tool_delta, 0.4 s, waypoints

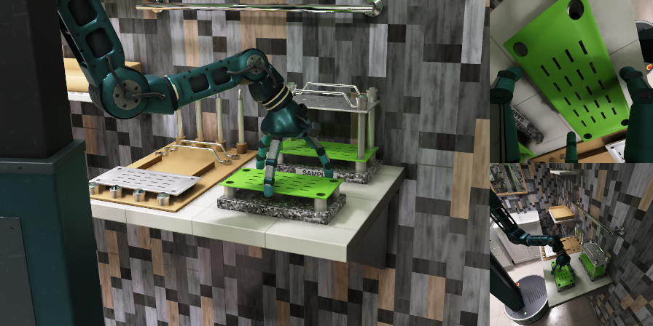R 69 467 1293, 0 100 0, -100 0 -8, 148, tips 0 -89 149, 77 45 150, -78 45 149. Base. Camera 525, -1 32 95, 100 3 0

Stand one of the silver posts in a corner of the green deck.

R496504463500500500489t500513503i489494503m511494503 B500500500
